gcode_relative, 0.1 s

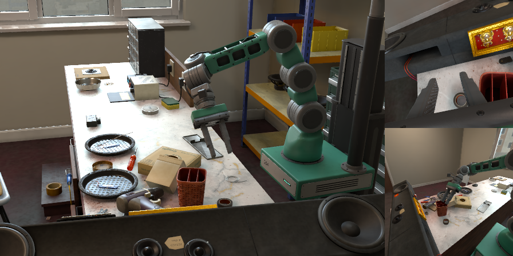R 471 184 200, -7 68 -73, 98 -7 -16, 42. Camera 1007 1463 830, -30 -88 -37, -95 32 1

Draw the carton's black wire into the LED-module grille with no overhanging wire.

G91 G1 X6.9 Y-23.5 Z-5.3 A-4.2 B0.4 C-1.1 S17.8
